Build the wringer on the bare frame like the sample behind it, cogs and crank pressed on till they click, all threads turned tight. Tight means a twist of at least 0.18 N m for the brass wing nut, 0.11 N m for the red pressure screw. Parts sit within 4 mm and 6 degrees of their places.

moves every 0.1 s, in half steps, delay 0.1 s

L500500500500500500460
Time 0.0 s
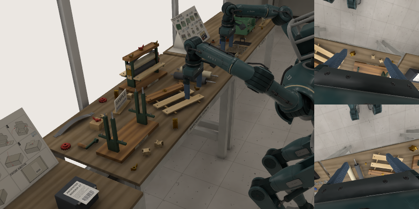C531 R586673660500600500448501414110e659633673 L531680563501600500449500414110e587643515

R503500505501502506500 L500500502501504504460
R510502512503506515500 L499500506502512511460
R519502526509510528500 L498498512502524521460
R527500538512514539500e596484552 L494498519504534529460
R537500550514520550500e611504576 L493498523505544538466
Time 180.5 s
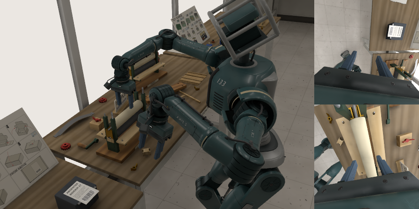C531 R453701578499600501415499552057e506640630 L484677458477597501425482564058e547646407

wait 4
R500502500
hold
hold
hold
R509500487499508504488
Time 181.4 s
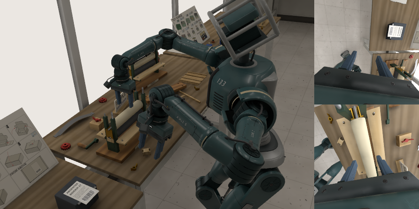C531 R453701578500600501415499552057e506641630 L484677458477597501425482564058e547646407

R519500475498518510500
R532498462495532515500
R541498449492542519500e511476506
R552500433489554524500
R560500425484562527500
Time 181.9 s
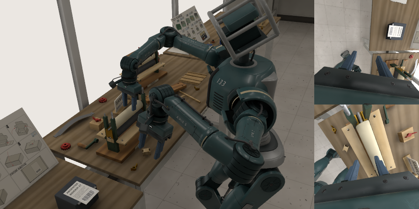C531 R461700568486599498432492573045e509636632 L484677458477597501425482564058e547646407

R563512423480562527500
R558532428479558524500
R541566447484544519500
R527600467487528512500
R514618482491516506500
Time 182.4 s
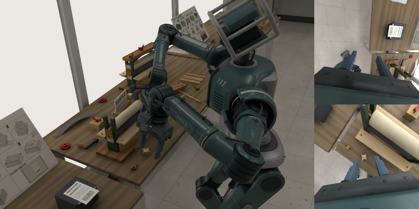C531 R476711549463593494476496597045e503638623 L484677458477597501425482564058e547646407

R508618489495510503500
R507598493498506502500e480560478
R505570495498504502500e489542485
R503540496e494526491
R500520500500502502500e497514495
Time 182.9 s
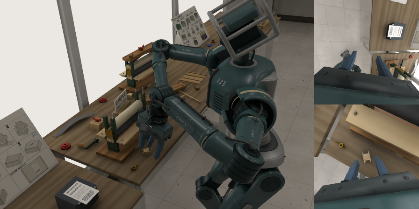C531 R478737546460592493484500599045e499652617 L484677458477597501425482564058e547646407

hold
R500502500
hold
hold
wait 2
R500514500
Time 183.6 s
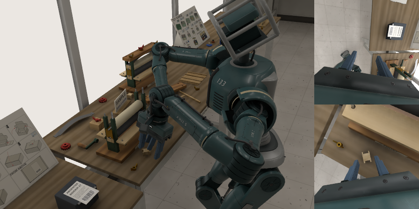C531 R478738546460591493484500599045e498653617 L484677458477597501425482564058e547646407

R500528500498500498500
R502530500
R502524500
R500516500
R500510500500500500460
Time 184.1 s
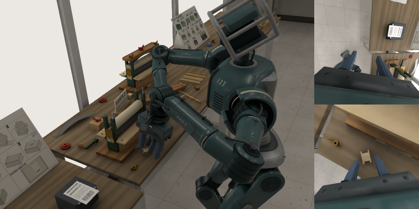C531 R478744546460592492484501599045e498657616 L484677458477597501425482564058e547646407

R500504500500500500460
R500502500500500500460
R500500500500500500467
hold
hold
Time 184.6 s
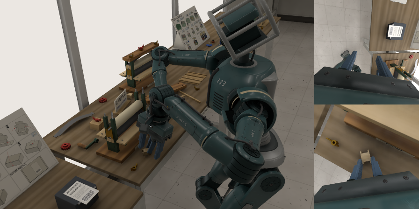C531 R478745546461592492484501599025e498658616 L484677458477597501425482564058e547646407

R500496500
R500482500
R500468500
R500464500e503468507
R500468500
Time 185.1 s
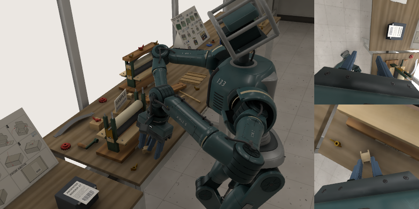C531 R478739546460591492484501599025e499654617 L484677458477597501425482564058e547646407

R500482500
hold
R500500500
hold
R500496500
R500474502500500502500
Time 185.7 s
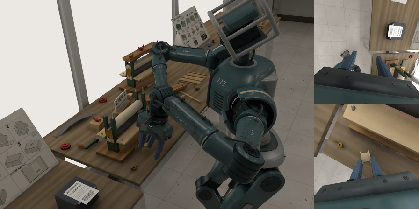C531 R478736546461592492484501599025e499652618 L484677458477597501425482564058e547646407

R499446506499502504500
R498414510499504504500
R498392510497504504500e525432528
R498382512497504504500e531426529
R498378512497504504500e535434530
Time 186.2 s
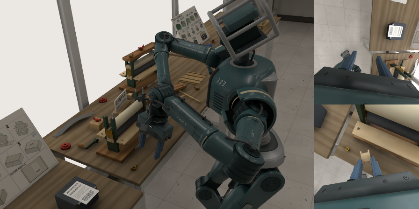C531 R478712549457590492487503599025e504637624 L484677458477597501425482564058e547646407

R495376513497504504500e537440528
R496380520497508504500e539446528
R493400545497518505500e545460542
R487426575496528509500e551478559
R483458603494536509500e555498570
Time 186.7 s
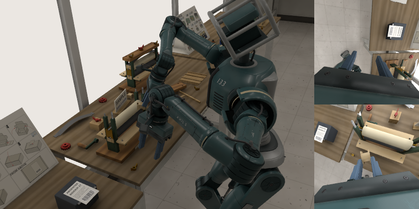C531 R476684560451587496500505600025e516625635 L484677458477597501425482564058e547646407

R482484621494544507500
R484500629497546505500
R485502625499544504500
R488502610503540495500e541516541
R491504592503534484500e526506522
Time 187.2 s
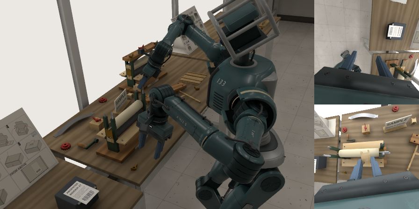C531 R471682593450586514539508592025e531631653 L484677458477597501425481564058e547646407

R498504561504522480500
R502502531504512482500
R501500515502506488500
R501500506501502494500
hold
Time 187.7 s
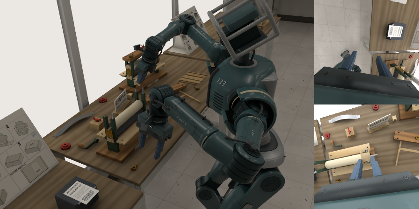C531 R471682602464591521551500586025e532631654 L484677458477597501425482564058e547646407

R500500500500500498500
hold
hold
hold
R500520500498502502500
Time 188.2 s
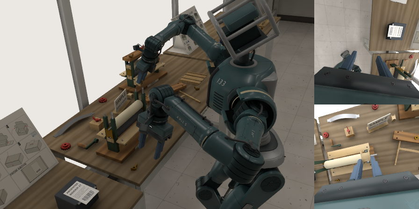C531 R471682602465591521551499586025e531631654 L484677458477597501425482564058e547646407

R500540500
R500546500
R500538500
R500526500
R500514500
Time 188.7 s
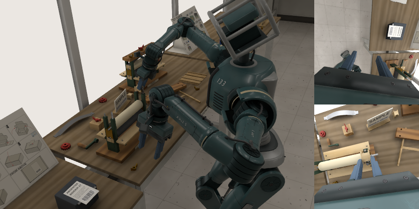C531 R471692602465591521551501586025e530635655 L484677458477597501425482564058e547646407

R500506500
hold
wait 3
R500500500500498500500
R500502500
R500506500
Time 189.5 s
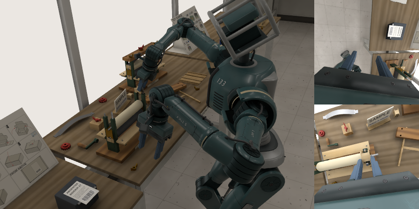C531 R471693602465591520551501586025e530636655 L484677458477597501425482564058e547646407

R500508500
R500508500
R500506500
R500504500
hold
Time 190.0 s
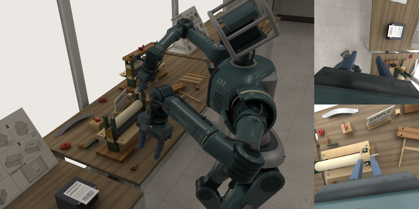C531 R471695602465591520551501586025e530636655 L484677458477597501425482564058e547646407

hold
hold
R502518502
R501536504
R502544502
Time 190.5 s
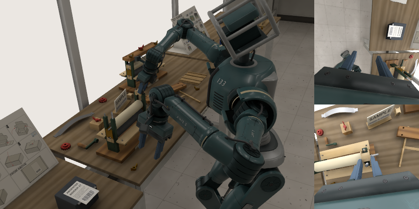C531 R471699603464591520551501586025e529638655 L484677458477597501425482564058e547646407

R502542500e493510496
R502532500e495504497
R500522502
R500514502
R502510500
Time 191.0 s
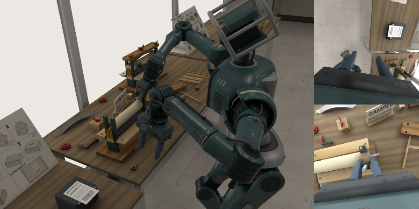C531 R471707603464591520551501586025e528640655 L484677458477597501425482564058e547646407

R502506500
hold
hold
R500500502500500498513
hold
hold
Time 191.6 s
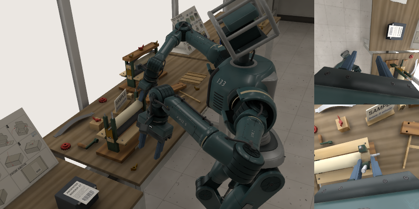C531 R471707603465592520551500586029e528640655 L484677458477597501425482564058e547646407

hold
R502496498
R507482495
R512464492
R512444492
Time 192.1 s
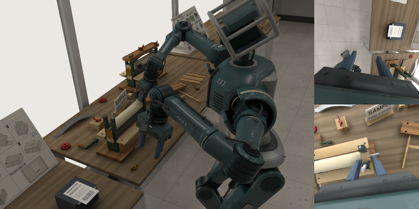C531 R473705602465592520551500586038e529639655 L484677458477597501425482564058e547646407

R509434494
R505444497
R500462500
R500480500
hold
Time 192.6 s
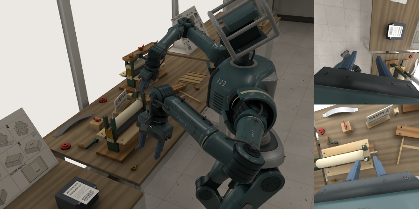C531 R474691601465592520551500586038e531635655 L484677458477597501425482564058e547646407

R500500500
hold
R500498502500500500508
R499478504e508486500
R495460515502500502500
R483468552503500505500
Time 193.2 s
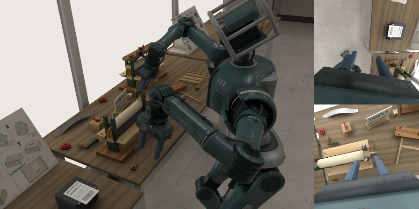C531 R474687602465591520551500586046e533633655 L484677458477597501425482564058e547646407

R473488592505498507500
R468496618506498509500
R465498620506500511500
R466498618506500511500e553532529
R465500620508498510500
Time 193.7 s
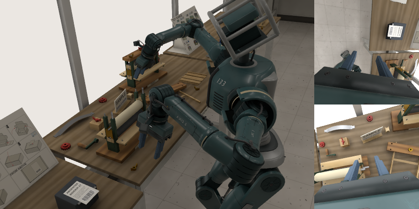C531 R466684629458587524550500587046e547642666 L484677458477597501425481564058e547646407

R465498621508498512500
R465500620506500511500
R465498620506500511500
R464502615508498512500
R467522612508500510500
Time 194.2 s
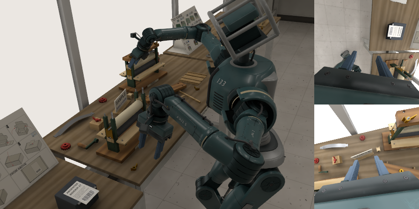C531 R457684663449581529549499587046e556650669 L484677458477597501425481564058e547646407

R471548600506500509500
R480582569e504510501
R489608536501500504500
R494616511501500504500
R500622502
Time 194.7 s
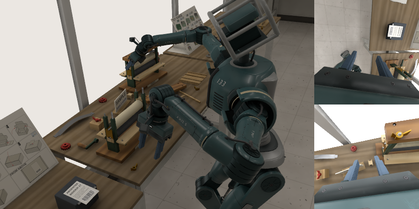C531 R451704682445577532549499587046e556654670 L484677458477597501425482564058e546646407

R500622500
R500614500
R502594498
R500564498e483524494 Le500498500
R500534500
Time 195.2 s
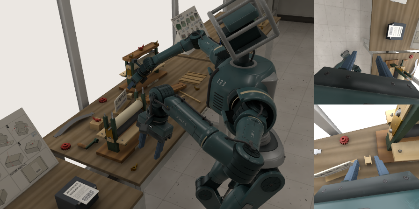C531 R451733682444577532548499588046e549659668 L484677458477597501425482564058e546646407

R502518500
hold
R500502500
hold
R500500500
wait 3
R500516500500502500500
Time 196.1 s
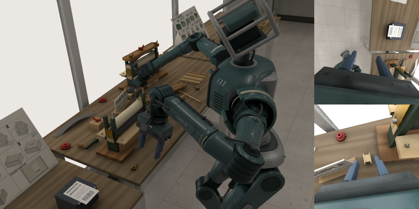C531 R451737682444577532548499588046e549660668 L484677458477597501425482564058e547646407

R500532500
R500536498
R500530500
R502522500
R500512498500500502460
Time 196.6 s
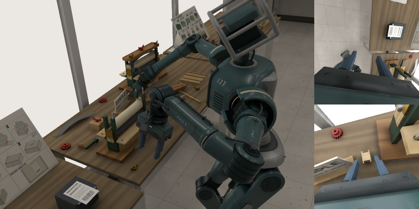C531 R451744682445577532549499587046e546662667 L484677458477597501425482564058e547646407

R500504500500500502460
R500502500500500500460
hold
R500500500
hold
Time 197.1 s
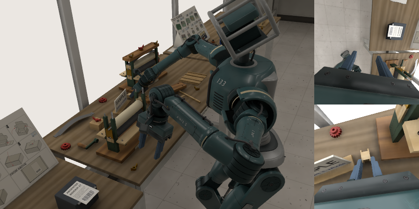C531 R452746682444576532549500587024e545663667 L484677458477597501425482564058e547646407

R500498500
R500484500
R500468500
R500462500
R500468500
R498482500
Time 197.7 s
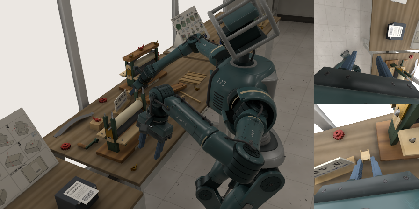C531 R452739682444576532549500587024e548661668 L484677458477597501425482564058e547646407

hold
hold
R500472500
R500440500
R500408498
